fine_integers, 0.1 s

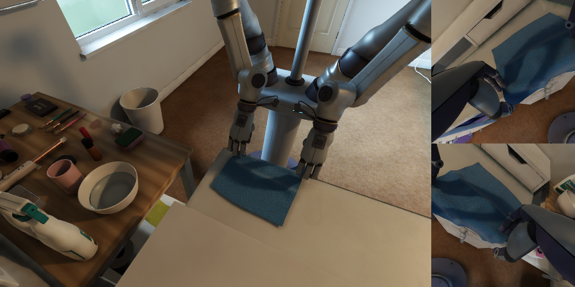R 429 -27 771, -20 -1 -98, 98 7 -20, 42, tips 17 22 137, 25 81 138, 6 81 138, -14 81 134. L 410 183 775, -19 -2 -98, -97 -14 19, 42, tips 17 -22 137, 25 -81 138, 6 -81 138, -15 -82 134. Camera 924 191 1358, -56 -40 -73, -54 84 -5
42851,-2729,77131,-20421,-21915,2192,4212,1677,2215,13709,2513,8054,13786,550,8100,13815,-1445,8086,13399,41011,18333,77484,22602,-19596,-1933,4222,1686,-2199,13679,2514,-8084,13833,550,-8057,13783,-1453,-8165,13366

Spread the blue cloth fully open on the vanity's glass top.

44116,-2649,80001,-20530,-22032,1924,4200,1672,2197,13707,2542,8115,13786,550,8103,13825,-1472,8089,13396,42357,18521,80372,22739,-19721,-1720,4214,1693,-2210,13680,2513,-8126,13788,550,-8055,13808,-1414,-8174,13361
